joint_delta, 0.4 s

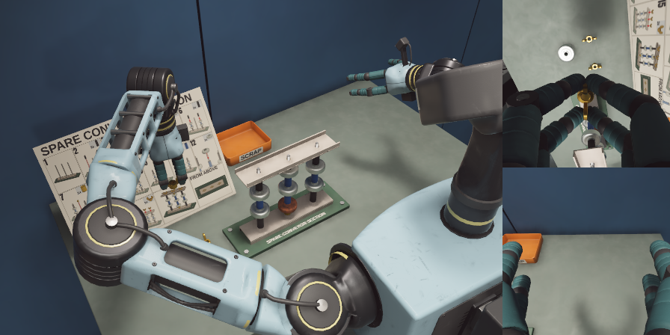R joints 40 66 -30 125 38 -61 136, 584 -270 284, 90 8 -44, 9 -100 -1, 112, tips 19 -66 131, 19 66 131, -19 66 131, -19 -66 131. L joints 121 55 -109 91 -72 96 27, 497 293 269, 0 -1 -100, 99 -13 0, 0, tips 18 6 131, 19 -8 131, -19 -8 131, -19 7 131. Torso joints 724. Base. Camera -214 439 941, 67 -30 -68, -44 -90 -4

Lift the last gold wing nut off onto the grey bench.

R501499500499500498499500t500500500i500500500m500500500r500500500 L471579478453446486064500t500489494i500515492m500517491r500485492 B500500500
